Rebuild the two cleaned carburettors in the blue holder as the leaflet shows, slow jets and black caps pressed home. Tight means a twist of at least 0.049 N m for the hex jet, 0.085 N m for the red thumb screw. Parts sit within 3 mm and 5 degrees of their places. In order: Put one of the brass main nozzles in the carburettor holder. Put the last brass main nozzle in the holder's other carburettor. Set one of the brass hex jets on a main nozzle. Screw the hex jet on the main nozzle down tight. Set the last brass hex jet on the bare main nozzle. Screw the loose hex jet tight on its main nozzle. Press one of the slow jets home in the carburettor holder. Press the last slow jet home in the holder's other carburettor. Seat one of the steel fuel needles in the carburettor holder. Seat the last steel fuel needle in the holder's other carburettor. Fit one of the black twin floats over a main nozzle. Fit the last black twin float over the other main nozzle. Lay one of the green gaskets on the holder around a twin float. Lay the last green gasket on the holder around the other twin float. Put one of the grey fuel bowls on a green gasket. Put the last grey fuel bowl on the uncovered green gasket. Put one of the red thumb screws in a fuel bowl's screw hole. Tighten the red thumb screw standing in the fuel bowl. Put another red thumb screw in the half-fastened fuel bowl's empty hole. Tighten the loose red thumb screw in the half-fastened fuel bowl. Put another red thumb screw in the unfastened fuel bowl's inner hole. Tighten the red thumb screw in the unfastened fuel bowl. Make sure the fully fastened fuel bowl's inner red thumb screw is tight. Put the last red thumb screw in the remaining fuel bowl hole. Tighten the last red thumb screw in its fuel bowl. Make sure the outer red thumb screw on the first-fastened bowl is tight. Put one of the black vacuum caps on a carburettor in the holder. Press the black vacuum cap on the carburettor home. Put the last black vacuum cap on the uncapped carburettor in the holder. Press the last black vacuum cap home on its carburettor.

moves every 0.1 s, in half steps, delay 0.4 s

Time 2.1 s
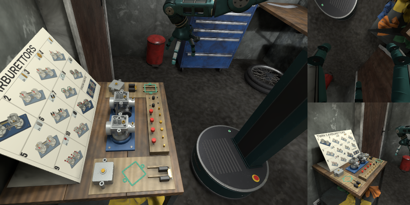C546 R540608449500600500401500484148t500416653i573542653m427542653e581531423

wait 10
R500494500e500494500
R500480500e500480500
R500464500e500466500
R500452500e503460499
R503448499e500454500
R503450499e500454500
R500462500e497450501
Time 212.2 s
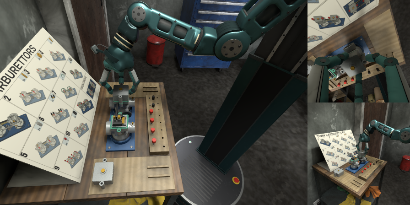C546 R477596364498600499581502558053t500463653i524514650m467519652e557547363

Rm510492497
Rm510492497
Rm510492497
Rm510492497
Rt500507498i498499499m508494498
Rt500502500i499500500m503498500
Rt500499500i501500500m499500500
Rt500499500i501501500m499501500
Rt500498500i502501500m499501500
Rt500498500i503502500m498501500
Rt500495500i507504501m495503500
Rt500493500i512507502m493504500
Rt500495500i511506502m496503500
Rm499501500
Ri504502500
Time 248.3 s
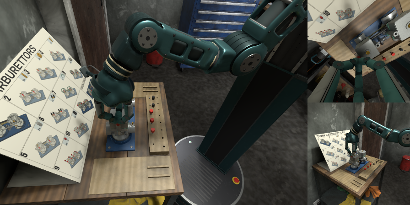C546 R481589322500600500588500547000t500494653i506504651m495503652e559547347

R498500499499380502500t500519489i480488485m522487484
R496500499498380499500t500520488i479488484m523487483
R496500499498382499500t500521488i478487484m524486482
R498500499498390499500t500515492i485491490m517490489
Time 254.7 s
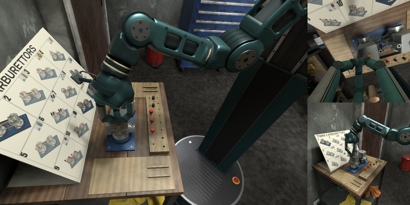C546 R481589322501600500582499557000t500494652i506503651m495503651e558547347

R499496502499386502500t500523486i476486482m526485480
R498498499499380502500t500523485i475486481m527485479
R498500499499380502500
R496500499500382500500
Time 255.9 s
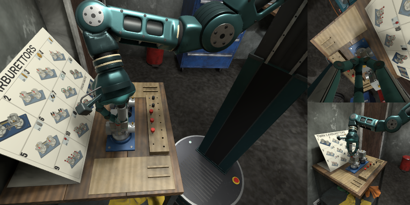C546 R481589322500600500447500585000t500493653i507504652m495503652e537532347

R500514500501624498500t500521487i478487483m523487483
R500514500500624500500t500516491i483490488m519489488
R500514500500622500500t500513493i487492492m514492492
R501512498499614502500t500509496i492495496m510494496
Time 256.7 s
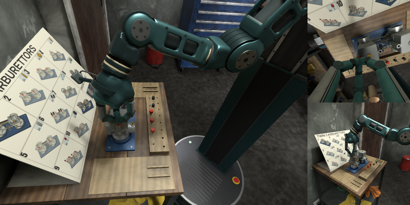C546 R481589322500600500582500558000t500493653i507504652m495503652e558546347

R500496500500386500500t500512494i489493493m513493492
R499498502499382502500t500513493i488493492m514492491
R497498501499380502500t500514493i487492492m515491491
R496500499498380499500t500514492i486492491m516491490
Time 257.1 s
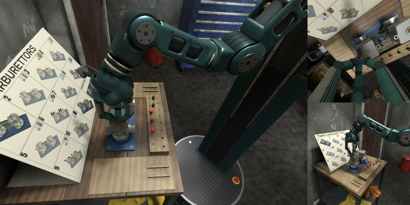C546 R481588322501600501572499570000t500493654i507504652m494503653e556546348

R496500499498380499500t500512494i488493493m513492492
R498502499498390499500t500505497i497498498m505497497
R500512500500428500500
R501522498500478500500t500505497m505497497
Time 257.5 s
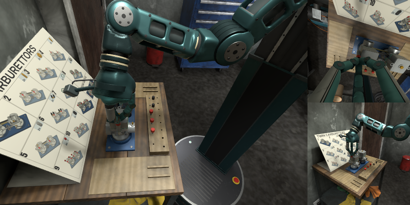C546 R481588322500600501496499600000t500493654i507504652m495503653e546539349

R502520501500540500500m505497497
R500516500500590500500t500505497
R501516498501616498500t500513493i487492492m513492492
R501516498501622498500t500521488i478487484m522487484
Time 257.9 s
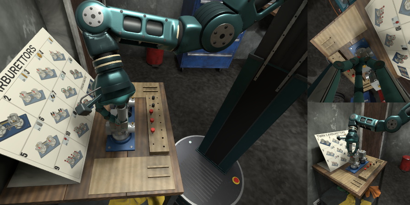C546 R481589322500600500447500584000t500492654i508504652m494503653e537532347

R501514498500624500500t500521487i477487483m523486483
R501514498499624502500t500518490i481489487m520488487
R500514500499622502500t500519489i480488486m521488486
R498514499500614500500t500520489i479488485m522487485
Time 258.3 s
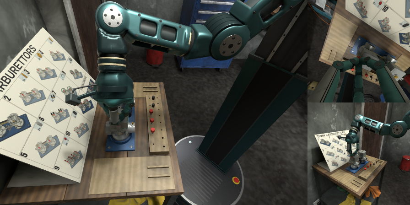C546 R481589322500600500513499599000t500493653i507504652m495503652e548541349

R498514499500576500500t500521488i478487484m523487484
Rt500522487i477487483m524486482
R498514499499508502500t500522486i476486482m525486481
Rt500523486i475486481m526485480
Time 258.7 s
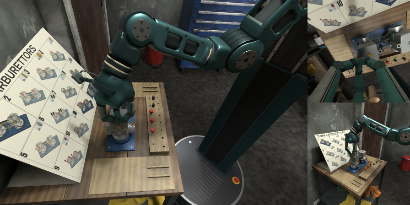C546 R481589322500600500582500557000t500493653i507504652m495503652e558547347

Rt500524485i475485480m527485479
R498512499
R498500499
R498490499501494498500
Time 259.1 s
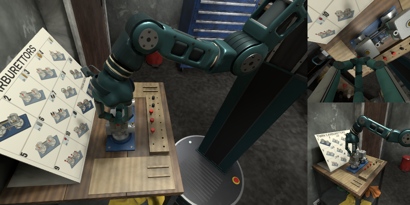C546 R481589322500600500589500546000t500493653i507504652m495503652e559547347

R500488500500454500500m526485480
R500490500500412500500t500521487i478487483m524486482
R501496503499388502500m525486481
R497496501499382502500t500522486i476486482m526485480
R497500501500380500500t500523485i475486480m527485479
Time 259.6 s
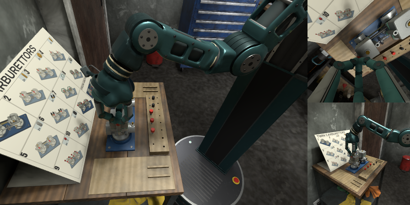C546 R481589322501600500587499549000t500494653i506503652m495503652e558547347

R496500499500380500500
R496500499498380499500
R498502499498388499500t500518490i482490487m520488486
R500512500498428499500t500511494i490494493m512493492
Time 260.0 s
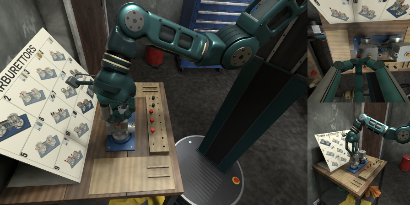C546 R482588322500600501528499596000t500494653i506503652m495503652e549542349

R503524499500478500500t500504498i498499499m504498498
R502520501500542500500t500504497i498499498
R500516500502590501500t500508495i493496495m508495495
R500516500501616498500t500516490i482490488m518490488
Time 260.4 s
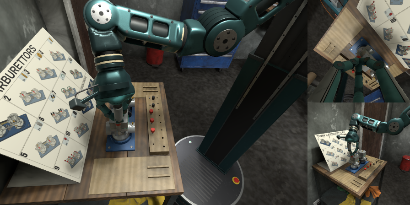C546 R481588322500600500450500587000t500493653i506504652m495503652e537532347

R500514500501622498500t500524485i474485480m526485480
R500514500500622500500t500521487i477487483m524486483
R501514498500622500500t500517491i482490488m519489488
R501514498499622502500t500518490i481489487m520488487
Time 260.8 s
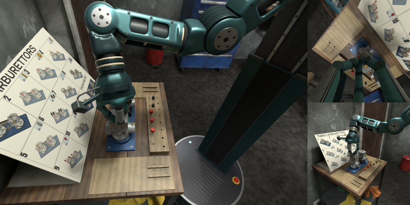C546 R481590322499600500482500598000t500493653i507504651m495503651e545538349

R500512500499616502500t500519489i480488486m521488485
R500500500499576502500t500520489m522487485
R500488500500526500500t500521488i478488485m523487484
R500488500500462500500i478487484
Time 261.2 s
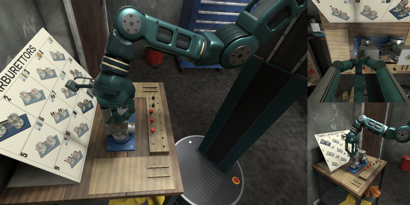C546 R481590322501600500561499579000t500493653i507504651m495503651e556546348

R500490500500412500500t500519489i481489486m521488485
R499496502499386502500i480488485m522487484
R497496501499380502500t500520488i479488485m523487483
R498500499499380502500t500521487i478487483m524486482
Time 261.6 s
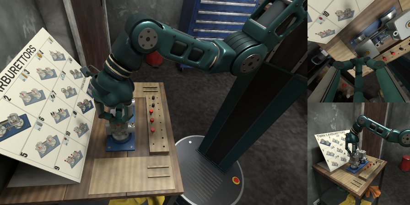C546 R481588322501600500587499549000t500494653i506504652m495503652e558547347

R496500499500380500500t500522487i477487483m525486481
R496500499500382500500t500523486i476486482m526485480
R498502499498390499500t500517490i483490488m519489487
R501516498498428499500t500510494i491495494m511494493
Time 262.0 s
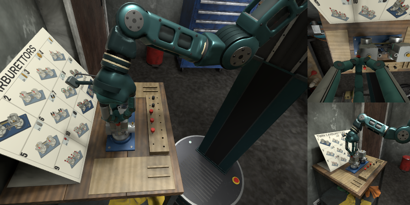C546 R482588323500600501527499596000t500494653i506504652m495503652e549542349

R500530500500478500500t500504497i498499498m504498498
R502526501501540498500
R500522500501590498500t500508496i493496496m508496496
R500522500501616498500t500509495i491495495m509495496
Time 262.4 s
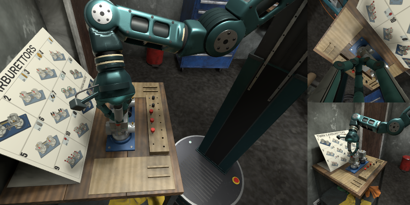C546 R481588322500600500451500587000t500493653i506504652m495503652e538532348

R500522500500622500500t500511495i490494494m510494495
R500522500500624500500t500509496i492496496m508495497
R500522500500624500500t500508497i493496497
R500522500501622498500m508496497
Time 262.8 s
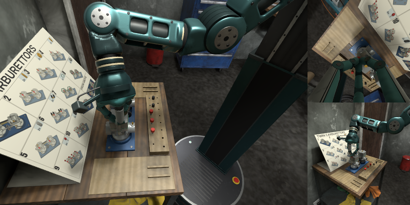C546 R481590322500600500482500598000t500492653i507504652m495503651e544538349

R500518500500614500500t500509496i492495496m509495497
R500504500500576500500t500510495i491495495m510494496
R500490500500526500500t500511495i490494494m511494495
R500488500500462500500t500512494i489493493m512493493
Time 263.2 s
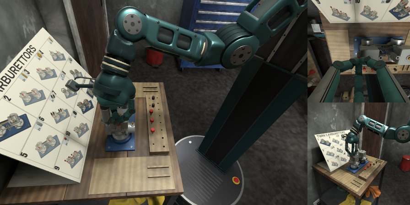C546 R481590322500600500562500579000t500493653i507504652m495503651e556546348

R500490500499412502500t500513494i488493493m513492492
R501496503499386502500t500514493i487492492m515492491
R499498502499380502500t500514492i486492491m516491490
R498498499500380500500t500515491i485491490m517490489
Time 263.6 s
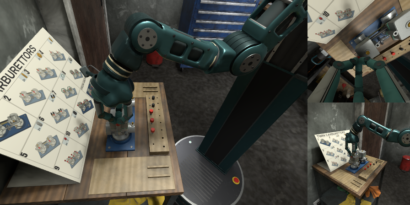C546 R481589322501600500587499549000t500493654i507504652m495503653e558547347

R496500499500380500500t500516491i484491489m518490488
R496500499498382499500t500517491i483490489m519489487
R498502499498388499500t500510494i491495494m511494493
R500516500498428499500t500505497i497498498m504497497
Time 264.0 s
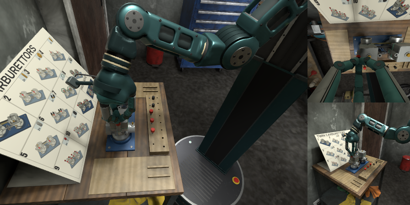C546 R482588323500600501537499593000t500493654i507504652m495503653e552544349

R500530500500478500500t500504497
R502526501500542500500i497498498
R500522500502590501500t500512493i487493492m513492492
R500522500501616498500t500520488i478487484m522487485
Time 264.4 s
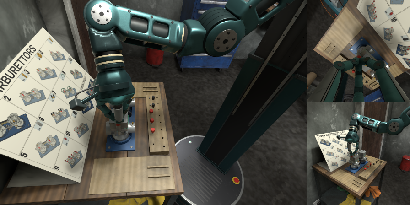C546 R481588322500600500450500587000t500493654i507504652m494503653e537532348

R498522499501622498500t500518490i481489487m519489488
R500522500500624500500t500513493i486492491m514492492
R500522500500622500500t500512494i487493492m513492493
R500522500500622500500t500513493i486492491m514492492
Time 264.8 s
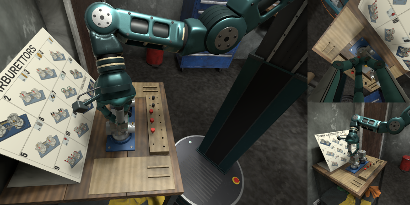C546 R481590322499600500482500598000t500493653i507504652m495503651e545538349

R500522500500614500500t500514494
R498520499500576500500t500510496i491495495m510494496
R498520499500532500500t500509497i492495496m509495497
R498522499500508500500t500508496i493496496
